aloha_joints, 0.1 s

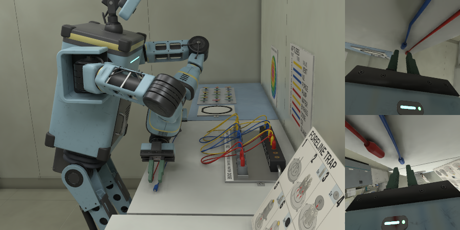R joints 103 39 -134 135 68 -111 17, 246 -351 37, -2 -78 -62, 100 -2 0, 20. L joints 111 13 -138 128 88 -96 27, 252 264 37, -3 78 -62, -100 -3 0, 21. Torso joints 481. Base. Camera 461 -1526 570, -12 96 -26, 99 11 -5
[1.945, 0.227, -2.414, 2.241, 1.534, -1.675, 0.465, 0.19, 1.805, 0.676, -2.344, 2.364, 1.185, -1.935, 0.302, 0.18, 0.481, 0.000, 0.000, 0.000]

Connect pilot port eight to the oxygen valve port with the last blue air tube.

[1.912, 0.211, -2.434, 2.215, 1.499, -1.667, 0.463, 0.19, 1.776, 0.661, -2.361, 2.334, 1.144, -1.919, 0.292, 0.18, 0.481, 0.000, 0.000, 0.000]
